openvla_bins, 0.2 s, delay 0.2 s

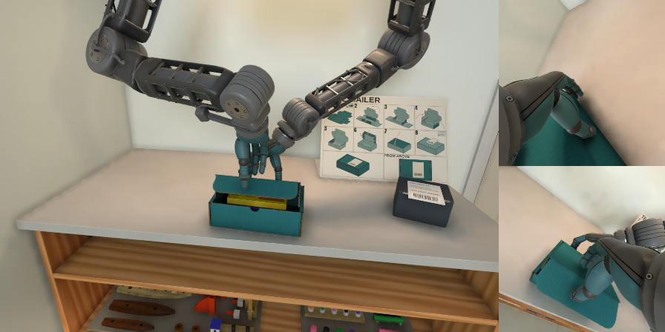R -4 21 644, -1 93 38, 16 -37 91, 58, tips 15 9 125, 21 82 126, 4 82 125, -13 82 121. L 37 56 806, -4 100 8, 90 7 -44, 73, tips 16 -3 124, 21 -91 125, 4 -91 125, -12 -90 122. Base. Camera 387, 2 -93 -36

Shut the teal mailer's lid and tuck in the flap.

128 130 132 160 135 116 37 129 139 125 128 121 127 128 124 127 128 126 128 128 128 128 128 128 128 192 127 128 128 128 128 128 128 128 128 128 128 128 128 128 128
